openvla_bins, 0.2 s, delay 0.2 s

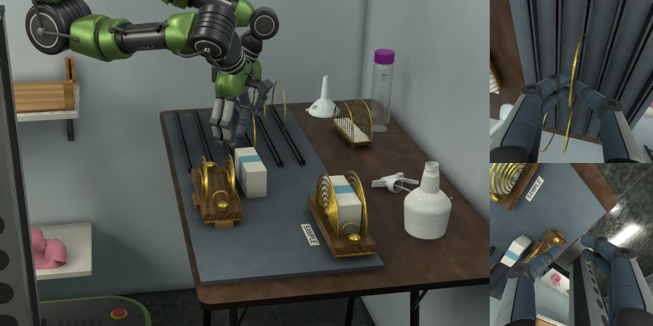R -21 -55 1585, -1 91 42, -50 36 -78, 28, tips 0 -23 145, 12 22 146, -12 22 146. L 16 -133 2101, 16 88 45, -97 22 -8, 0, tips 0 8 146, 12 -7 147, -12 -8 147. Base. Camera 888, 1 -90 -43

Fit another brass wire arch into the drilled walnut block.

128 128 128 128 128 128 57 128 128 128 128 128 128 128 128 128 128 117 121 128 128 128 0 128 127 128 128 129 128 128 129 128 128 128 128
